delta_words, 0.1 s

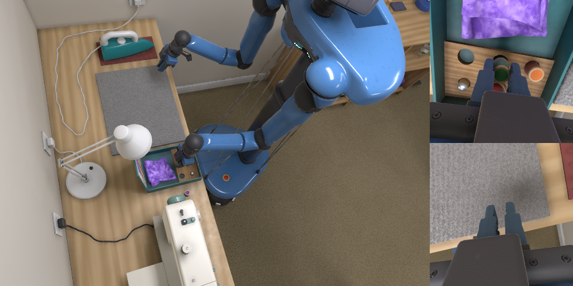R -17 1356 967, -40 91 -8, -21 -1 98, 14. L 103 1417 495, -16 99 -5, -30 0 96, 23. Base. Camera 2375, 17 91 39, 98 -19 0

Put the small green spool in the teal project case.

R right 0 L right 1 down 4 near 1 close 22 B500500500
